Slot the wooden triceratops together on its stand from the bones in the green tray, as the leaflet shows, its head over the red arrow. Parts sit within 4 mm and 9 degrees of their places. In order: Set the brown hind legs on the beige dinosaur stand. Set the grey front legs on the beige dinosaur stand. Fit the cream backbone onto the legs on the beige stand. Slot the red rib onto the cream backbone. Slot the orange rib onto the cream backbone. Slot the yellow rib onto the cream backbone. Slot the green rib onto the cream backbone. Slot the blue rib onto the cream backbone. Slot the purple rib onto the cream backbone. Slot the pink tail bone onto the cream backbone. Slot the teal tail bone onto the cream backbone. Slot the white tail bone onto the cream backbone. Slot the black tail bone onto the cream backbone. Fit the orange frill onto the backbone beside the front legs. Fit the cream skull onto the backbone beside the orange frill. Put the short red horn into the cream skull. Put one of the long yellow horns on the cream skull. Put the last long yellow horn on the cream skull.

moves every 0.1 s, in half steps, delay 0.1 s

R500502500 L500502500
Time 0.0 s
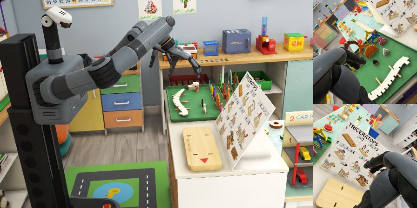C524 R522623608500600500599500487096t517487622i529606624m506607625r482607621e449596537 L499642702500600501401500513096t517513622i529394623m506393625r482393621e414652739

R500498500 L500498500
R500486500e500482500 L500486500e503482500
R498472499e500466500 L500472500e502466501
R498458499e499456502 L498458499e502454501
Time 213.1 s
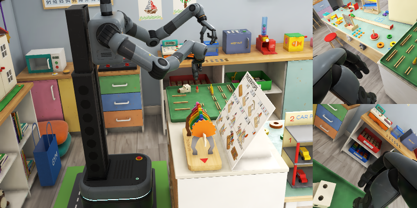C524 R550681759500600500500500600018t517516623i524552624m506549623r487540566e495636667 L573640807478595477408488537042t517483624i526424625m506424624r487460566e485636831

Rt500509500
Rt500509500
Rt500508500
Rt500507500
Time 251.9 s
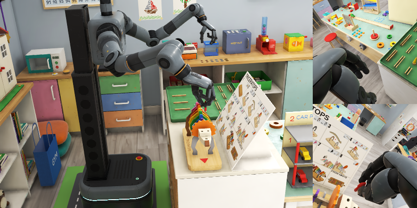C524 R536634542511599502596490475000t517539623i525561625m506550622r486542557e455608614 L573640807478595477408488537042t517483624i526424625m506424624r487460566e485637831

R497560461497514500500
R500570482
R501570493
R501564498
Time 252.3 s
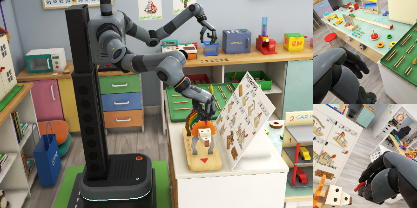C524 R535646535512599501594489467000t517539623i525561625m506550622r486542557e459610615 L573640807478595477408488537042t517483624i526424625m506424624r487460566e485636831

R502552501
R502530501
R500510500
hold
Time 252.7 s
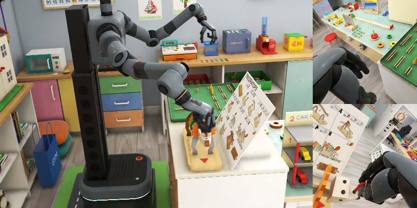C524 R536655535512599500594489467000t517539623i525561625m506550622r486542557e460612616 L573640807478595477408488537042t517483624i526424625m506424624r487460566e485636831

hold
R500506500
R500510500500500503500
R500512500t504509497i499489496
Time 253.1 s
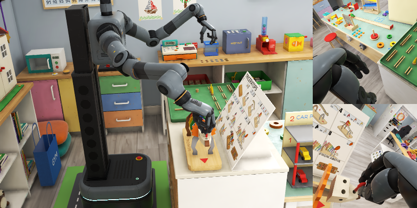C524 R536655535511599500594489467000t517539623i525561625m506550622r486542557e460612616 L573640807478595477408488537042t517483624i526424625m506424624r487460566e485636831

R500508500
R500508500
R500508500
R500508500
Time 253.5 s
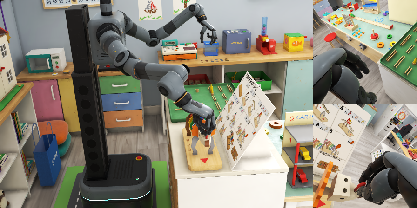C524 R536657535511599500594490467001t518538624i525560625m506550622r486542557e461612616 L573640807478595477408488537042t517483624i526424625m506424624r487460566e485636831

hold
hold
hold
hold
R500500500
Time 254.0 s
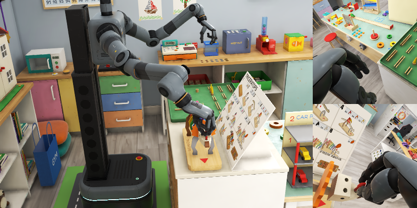C524 R536657535510599500594490467001t518538624i525560625m506550622r486542557e462612617 L573640807478595477408488537042t517483624i526424625m506424624r487460566e485636831

R500496500
R500490500
R498488499
R498492499
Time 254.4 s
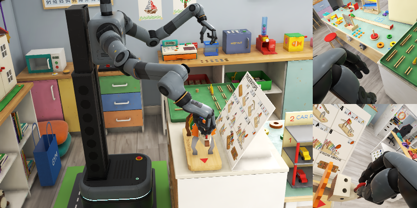C524 R536656535510599500594490467001t518538624i525560625m506550622r486542557e461612616 L573640807478595477408488537042t517483624i526424625m506424624r487460566e485636831

Rt502510497
hold
hold
R501506498499500504500
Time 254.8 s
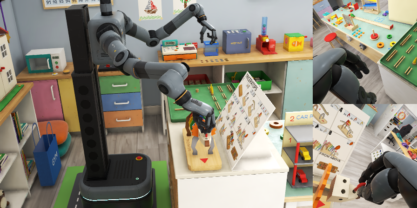C524 R536655535510599500594490467001t517538624i525560625m506550622r486542557e461612616 L573640807478595477408488537042t517483624i526424625m506424624r487460566e485636831

R504510498499500507500
R504510498
R501510498
R498508499
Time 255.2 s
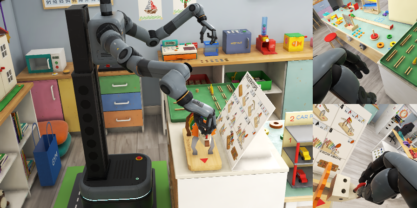C524 R536656535507600500594493467001t517538624i525560625m506550622r486542557e466608618 L573640807478595477408488537042t517483624i526424625m506424624r487460566e485636831

R498508499
R500506500499500502500
hold
hold
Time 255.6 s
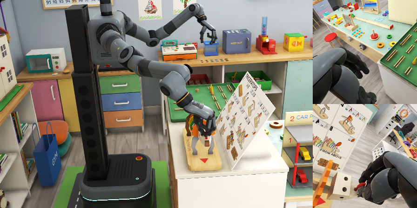C524 R536657535507600499594493467001t517538624i525560625m506550622r486542557e466609618 L573640807478595477408488537042t517483624i526424625m506424624r487460566e485636831

hold
R500506500
R500510500
R500512500
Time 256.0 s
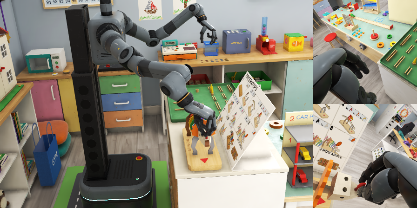C524 R536658535507600499594493467001t517538624i525560625m506550622r486542557e466609618 L573640807478595477408488537042t517483624i526424625m506424624r487460566e485636831

R500514500
R500514500
R500512500
R500508500
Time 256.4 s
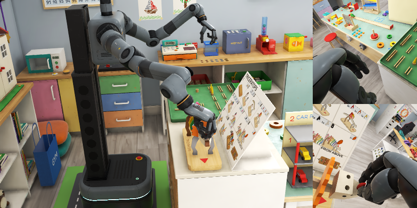C524 R536660535507600499594494467001t517538624i525560625m506550622r486542557e467608618 L573640807478595477408488537042t517483624i526424625m506424624r487460566e485636831

R500504500
hold
hold
hold
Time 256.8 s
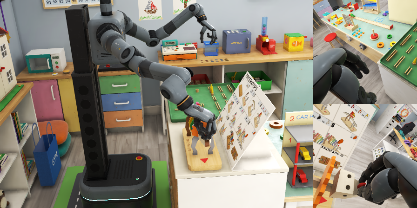C524 R536661535507600499594494467001t517538624i525560625m506550622r486542557e467608618 L573640807478595477408488537042t517483624i526424625m506424624r487460566e485636831

Rt501505498i500495498
Rt501500500i500499500
Rt500499500i500501500m500501500
Rt500498500i500502500m500502500
Rt500498500i500502500m500503500
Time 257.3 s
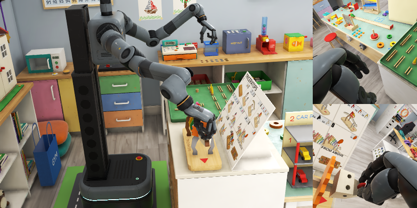C524 R536661535507600499594494467003t517536624i525562625m506550622r486542557e467608618 L573640807478595477408488537042t517483624i526424625m506424624r487460566e485636831

Rt500497500i500503500m500504500
Rt500493500i500505500m500510502r500499504
Rt500493500i500502500m500510502r500498506
Ri500499500m500508502r500498508
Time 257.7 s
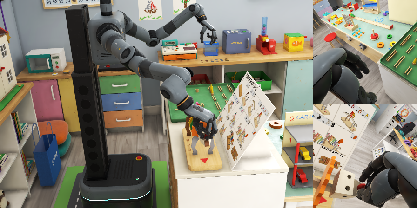C524 R536661535507600499594494467016t517530624i525566625m506559623r487541560e467608618 L573640807478595477408488537042t517483624i526424625m506424624r487460566e485636831

Rt500499500m500504501
Rr500500504
R500500500
R500496500m500501500
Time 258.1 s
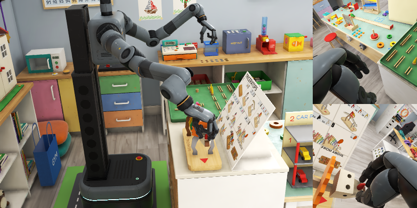C524 R536661535507600499594494467018t517529624i525564625m506563624r487540565e467609618 L573640807478595477408488537042t517483624i526424625m506424624r487460566e485636831

R498492499r500500501
R498492499
hold
hold
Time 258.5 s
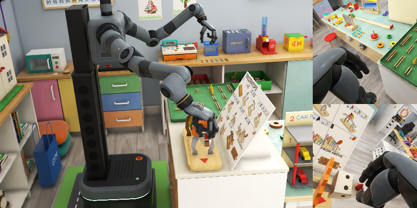C524 R536659535507600499594494467018t517529624i525564625m506564624r487540567e467609618 L573640807478595477408488537042t517483624i526424625m506424624r487460566e485636831

hold
R500476500t500495500i501506500m500506500
R502448501t500494500i501507500m500507500
R502420510
R503410524
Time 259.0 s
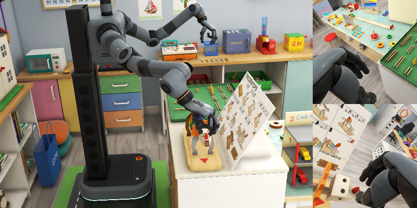C524 R536652535507600499594494467028t517525624i526569625m506569624r487540567e463609616 L573640807478595477408488537042t517483624i526424625m506424624r487460566e485636831

R507430548500502500500e430518480
R513460571
R514492591503502500500
R518512599
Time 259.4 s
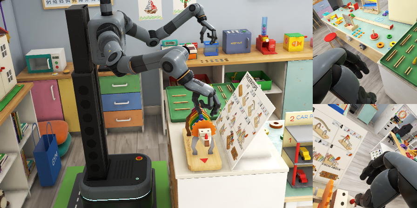C524 R538638544507600498594493466031t517523624i526571625m506571624r487540567e451613613 L573640807478595477408488537042t517483624i526424625m506424624r487460566e485636831

R519526603503502500500
R521532605
R519532603500502500500
R518530602500502500500
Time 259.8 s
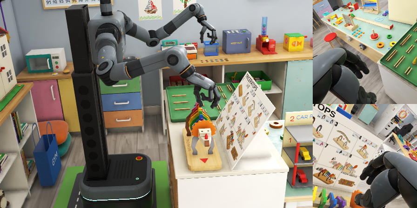C524 R542642568507600499593493464031t517523624i526571625m506571624r487540567e438625615 L573640807478595477408488537042t517483624i526424625m506424624r487460566e485636831

R518530605503502500500
R519530603503502500500
R521530602502502501500
R518530602502502501500
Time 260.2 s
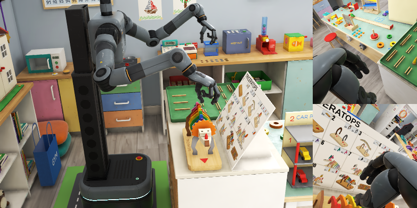C524 R546648590507600498592493462031t517523624i526571625m506571624r487540567e436631618 L573640807478595477408488537042t517483624i526424625m506424624r487460566e485636831

R518528602500502500500
R518530602500502500500
R519528603e518516510
R519530603502502501500e522516511
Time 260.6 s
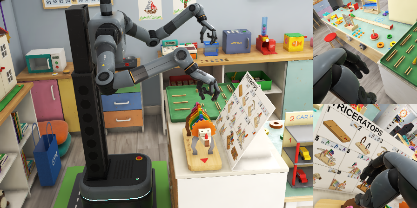C524 R549654613506600498592493460031t517523624i526571625m506571624r487540567e438636620 L573640807478595477408488537042t517483624i526424625m506424624r487460566e485637831

R521530602e528518513
R519528603501502498500e534520519
R518528602500502500500
R518530602500502500500
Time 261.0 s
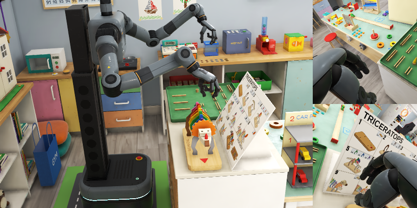C524 R553660635506600498591493459031t517523624i526571625m506571624r487540567e444641624 L573640807478595477408488537042t517483624i526424625m506424624r487460566e485636831

R519530603500502500500
R519528603502502501500
R519528603502502501500
R518530602500502500500
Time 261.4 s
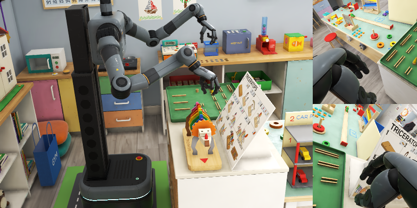C524 R557665657506600498590494457031t517523624i526571625m506571624r487540567e455647632 L573640807478595477408488537042t517483624i526424625m506424624r487460566e485636831

R518528602501502498500
R518528602501502498500e552516547
R519530603500502500500
R521530602500502500500
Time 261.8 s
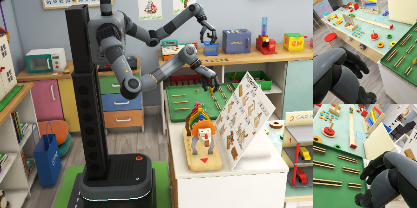C524 R561671680506600498589494456031t517523624i526571625m506571624r487540567e465651643 L573640807478595477408488537042t517483624i526424625m506424624r487460566e485637831

R519528603502502501500
R518528602500502500500
R518528602500502500500e543504566
R518528602501502498500e542498568
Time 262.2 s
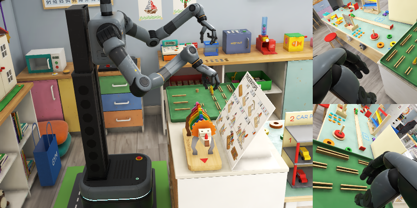C524 R565677702505600497589494454031t517523624i526571625m506571624r487540567e475653658 L573640807478595477408488537042t517483624i526424625m506424624r487460566e485637831

R518528599501502498500e538496569
R516528595500502500500e535494570
R515524581500502500500
R512518566
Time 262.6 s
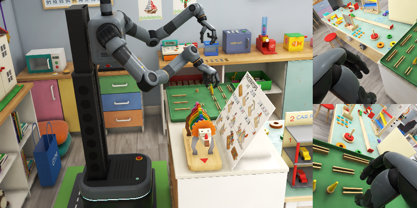C524 R568682721505600497588494453031t517523624i526571625m506571624r487540567e481653669 L573640807478595477408488537042t517483624i526424625m506424624r487460566e485637831

R506512542
hold
hold
R501502498
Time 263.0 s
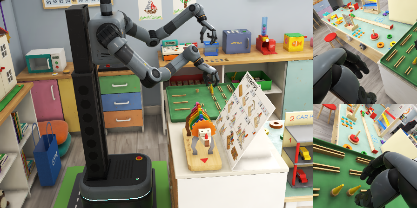C524 R570684730505600497588494452031t517523624i526571625m506571624r487540567e484652677 L573640807478595477408488537042t517483624i526424625m506424624r487460566e485637831

hold
Rt500502500i500498500m500499500
R500514500t500506500i499494500m500496500
R500532500
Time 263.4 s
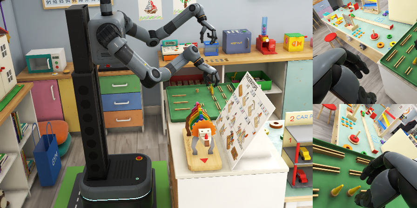C524 R570684730506600497588494452031t517524624i526570625m506571624r487540567e484652677 L573640807478595477408488537042t517483624i526424625m506424624r487460566e485637831

R500540500t500505500i499494500m500496500
R502538501t500504500i499494500m500496500
R500532500t500504500i499494500m500496500
R500524500t500504500i499493499m500495500
